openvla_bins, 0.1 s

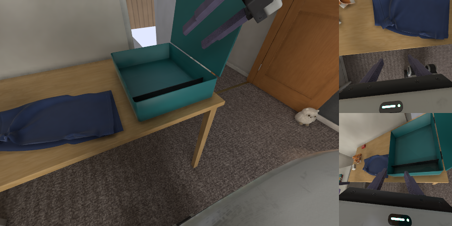R 73 -204 365, -63 26 73, 77 17 61, 64. L -462 80 216, -8 58 81, 88 -35 33, 89. Base. Head -26 46. Camera 1173, 0 -70 -72

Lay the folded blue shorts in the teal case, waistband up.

115 136 130 130 138 120 127 128 128 128 128 128 128 178 128 128 128 128 128
